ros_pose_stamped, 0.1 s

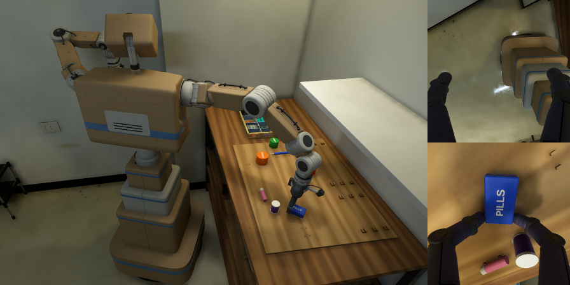R -209 -700 30, 2 6 -100, -94 34 0, 36, tips 0 -26 146, 0 26 147. L 306 270 165, 0 0 -100, 0 -100 0, 126, tips 0 75 146, 0 -74 147. Base. Camera -973 -532 882, 78 15 -60, 20 -98 1
right_pose: {position: {x: -0.2087, y: -0.6995, z: 0.0305}, orientation: {x: -0.574, y: 0.818, z: 0.019, w: 0.028}}
right_gripper: {position: 0.0355}
right_thumb: {thumb_x: 0.0000, thumb_y: -0.0257, thumb_z: 0.1462}
right_index: {index_x: 0.0000, index_y: 0.0264, index_z: 0.1470}
left_pose: {position: {x: 0.3060, y: 0.2701, z: 0.1649}, orientation: {x: 1.000, y: 0.001, z: -0.001, w: 0.000}}
left_gripper: {position: 0.1261}
left_thumb: {thumb_x: 0.0000, thumb_y: 0.0746, thumb_z: 0.1460}
left_index: {index_x: 0.0000, index_y: -0.0740, index_z: 0.1466}
base: {forward: 0.0000, left: 0.0000, turn_left: 0.000}

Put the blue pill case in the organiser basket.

right_pose: {position: {x: -0.2088, y: -0.6995, z: 0.0305}, orientation: {x: -0.574, y: 0.818, z: 0.020, w: 0.029}}
right_gripper: {position: 0.0199}
right_thumb: {thumb_x: 0.0000, thumb_y: -0.0197, thumb_z: 0.1442}
right_index: {index_x: 0.0000, index_y: 0.0165, index_z: 0.1435}
left_pose: {position: {x: 0.3059, y: 0.2700, z: 0.1649}, orientation: {x: 1.000, y: 0.001, z: -0.002, w: 0.000}}
base: {forward: 0.0001, left: 0.0000, turn_left: 0.000}
